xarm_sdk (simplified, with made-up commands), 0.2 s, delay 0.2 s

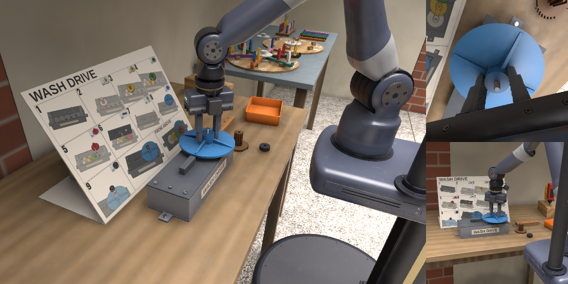R 431 224 103, 0 0 -100, -71 -71 0, 33. Base. Camera 154 855 493, 33 -79 -51, -91 -41 4
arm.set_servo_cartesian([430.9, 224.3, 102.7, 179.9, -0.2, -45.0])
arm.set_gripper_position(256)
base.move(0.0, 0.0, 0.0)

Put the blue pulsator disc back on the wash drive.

arm.set_servo_cartesian([430.5, 224.7, 102.1, 179.8, -0.2, -45.4])
arm.set_gripper_position(388)
